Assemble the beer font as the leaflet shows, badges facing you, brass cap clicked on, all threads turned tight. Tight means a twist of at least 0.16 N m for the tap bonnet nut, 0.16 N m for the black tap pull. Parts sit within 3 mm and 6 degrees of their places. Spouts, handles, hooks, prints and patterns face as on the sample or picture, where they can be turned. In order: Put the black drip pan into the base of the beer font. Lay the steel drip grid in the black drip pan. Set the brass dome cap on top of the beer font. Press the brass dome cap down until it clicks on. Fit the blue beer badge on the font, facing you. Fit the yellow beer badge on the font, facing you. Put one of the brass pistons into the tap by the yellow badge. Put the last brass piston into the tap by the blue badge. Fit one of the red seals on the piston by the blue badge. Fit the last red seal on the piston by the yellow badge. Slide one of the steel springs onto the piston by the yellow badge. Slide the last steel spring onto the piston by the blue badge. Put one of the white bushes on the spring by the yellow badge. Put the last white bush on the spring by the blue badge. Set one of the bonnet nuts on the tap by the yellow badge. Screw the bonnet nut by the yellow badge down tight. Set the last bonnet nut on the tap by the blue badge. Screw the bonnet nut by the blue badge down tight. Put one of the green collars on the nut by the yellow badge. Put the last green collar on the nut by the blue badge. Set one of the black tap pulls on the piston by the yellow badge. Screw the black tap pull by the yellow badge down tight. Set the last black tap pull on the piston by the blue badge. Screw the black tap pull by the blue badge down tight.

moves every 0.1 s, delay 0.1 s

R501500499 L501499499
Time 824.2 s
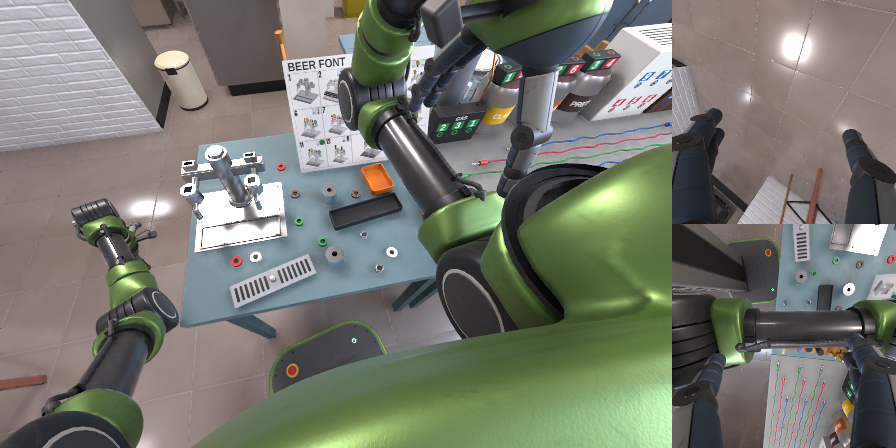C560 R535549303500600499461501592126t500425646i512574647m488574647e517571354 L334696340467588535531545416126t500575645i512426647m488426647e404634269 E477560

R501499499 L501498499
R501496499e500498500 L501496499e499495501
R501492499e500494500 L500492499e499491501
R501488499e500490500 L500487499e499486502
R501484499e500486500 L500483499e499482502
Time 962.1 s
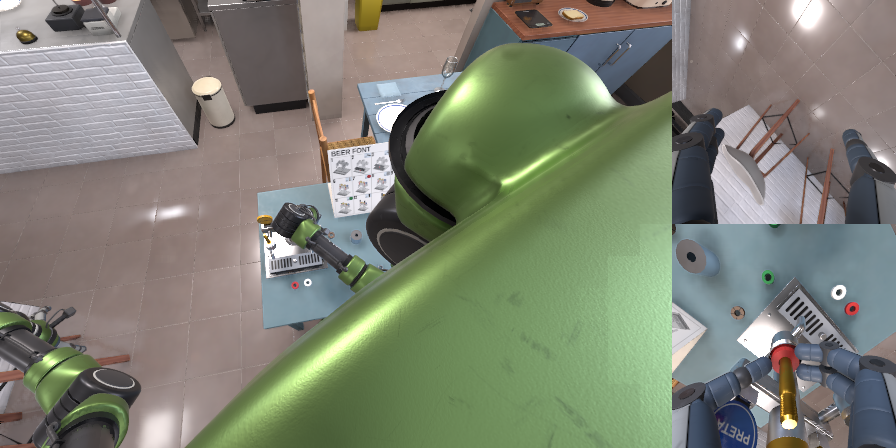C563 R478707341499600498450498413027t500477630i512521631m488522631e539656274 L305695263456588518563545437126t500575645i512426647m488426647e397633227 E452563

hold
hold
R501492499
R501483499
R501471500
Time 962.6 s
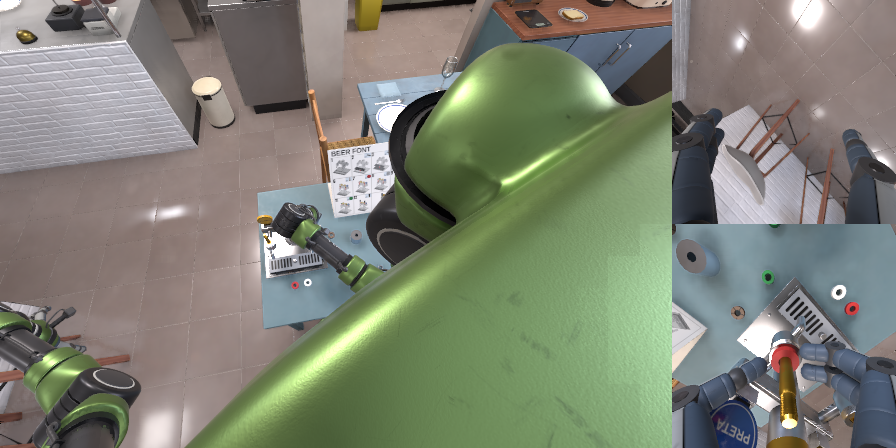C563 R478705341499600498450498413031t500475630i512523630m488524631e538656274 L305695263456588518563545437126t500575645i512426647m488426647e397633227 E452563

R501464500
R501458500
R501457499
R501463499
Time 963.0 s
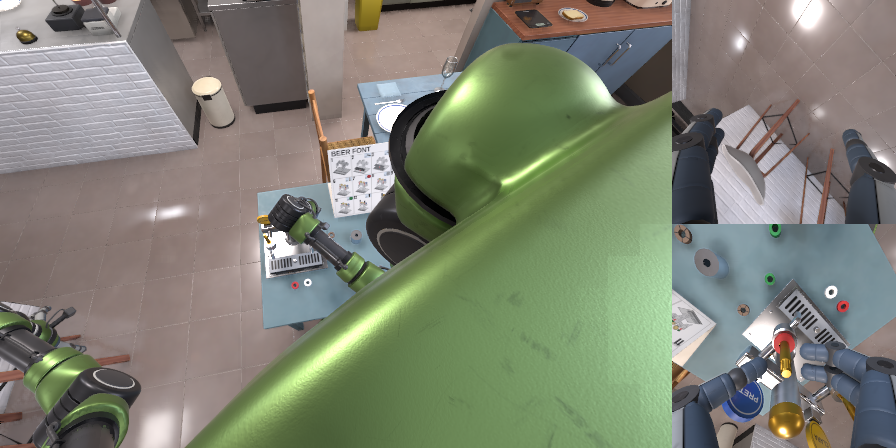C563 R478691341499600499450498413031t500475630i512523630m488524631e537657276 L305695263456588518563545437126t500575645i512426647m488426647e397633227 E452563

R501472500
R501484500
R501492500
hold
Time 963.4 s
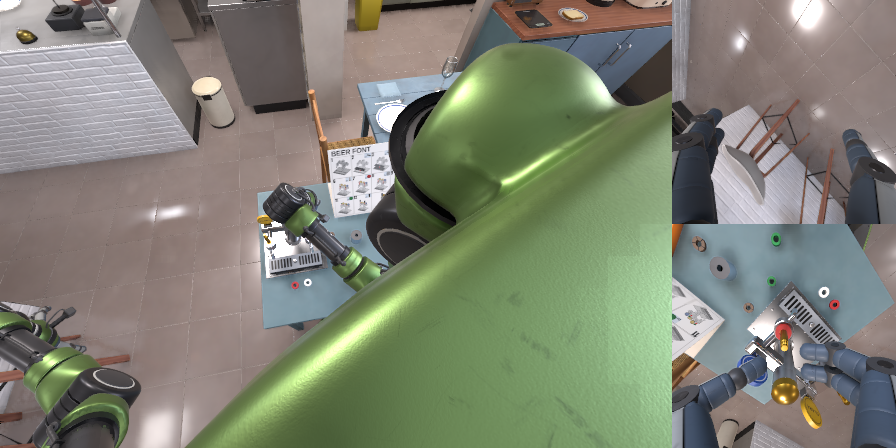C563 R478684341499600499450498413031t500475630i512523630m488524631e535657277 L305695263456588518563545437126t500575645i512426647m488426647e397633227 E452563

hold
hold
hold
R501495499e499495501 L501494500e499493501
R501486499e499487501 L501486500e499485501
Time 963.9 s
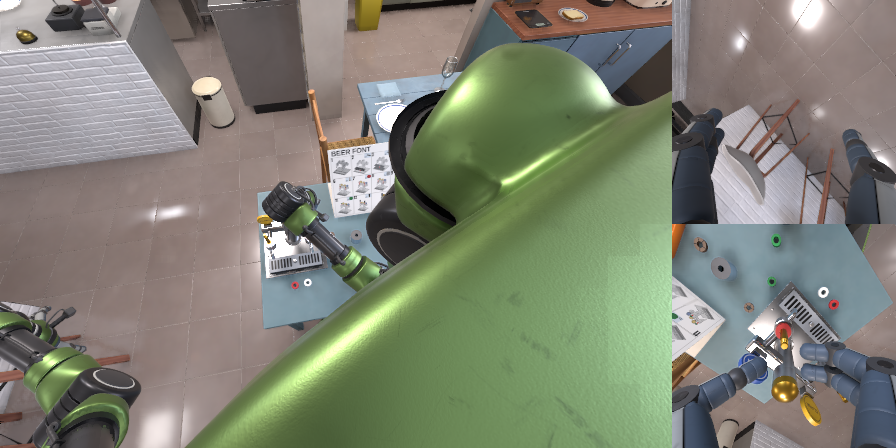C563 R478683341499600498450498413031t500475630i512523630m488524631e534657278 L305695263456588518563545437126t500575645i512426647m488426647e397633227 E452563

R501477500e498479501 L501476500e499477501
R502471500e497475502 L502469499e499474501
R502469500e497474502 L502468499e499473501
R502471499e498474502 L502471499e499473501
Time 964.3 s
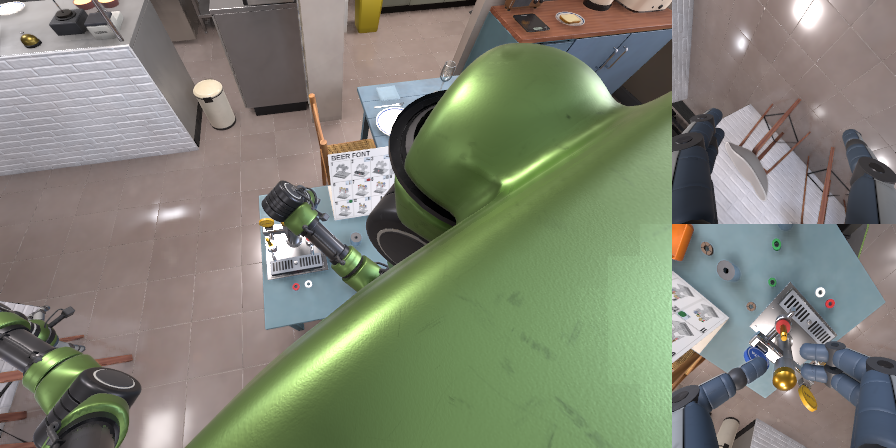C563 R478682341499600498450498413031t500475630i512523630m488524631e534657278 L305693263456588518563545437126t500575645i512426647m488426647e397633227 E452563

R501478500e500474500 L501478500e498472501
R501488500e501481500 L501487500e498479501
hold
hold
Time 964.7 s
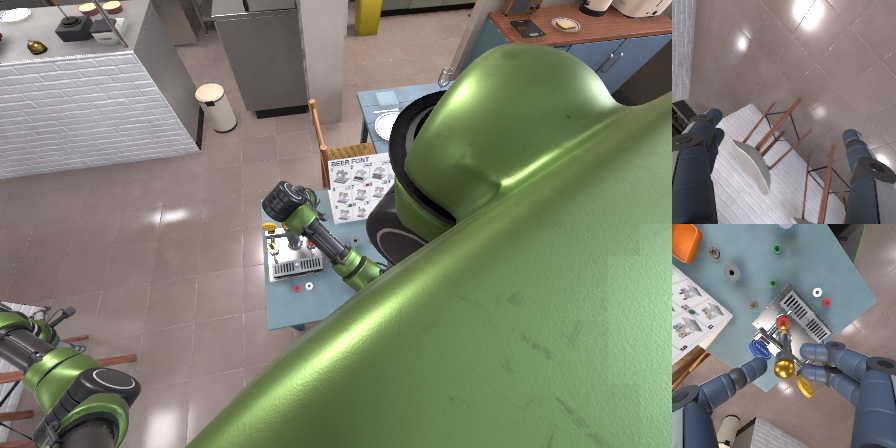C563 R478684341499600498450498413031t500475630i512523630m488524631e534657277 L305695263456588518563545437126t500575645i512426647m488426647e397633227 E452563

hold
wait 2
B497502500
B489509500
B477518500
